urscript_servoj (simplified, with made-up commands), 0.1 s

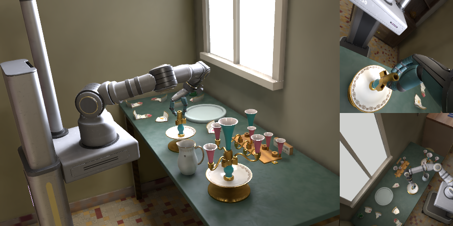R joints 34 75 72 74 -37 92 -114, 462 84 168, 0 0 -100, -84 55 0, 21, tips 12 21 105, 20 55 105, 5 54 106. Torso joints 565. Base. Camera -256 -1151 761, 44 81 -38, 86 -50 -7
servoj([0.5902, 1.3145, 1.2596, 1.2881, -0.6378, 1.6142, -1.9935])
rq_move(190)
set_thumb([0.012, 0.021, 0.105])
set_index([0.020, 0.055, 0.105])
set_middle([0.005, 0.054, 0.106])
set_torso([0.565])
set_base([0.000, 0.000, 0.0000])

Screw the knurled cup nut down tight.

servoj([0.6067, 1.3106, 1.2594, 1.3062, -0.6252, 1.5815, -1.9537])
rq_move(205)
set_thumb([0.013, 0.021, 0.104])
set_index([0.020, 0.050, 0.105])
set_middle([0.005, 0.048, 0.106])
set_base([0.000, 0.000, -0.0001])
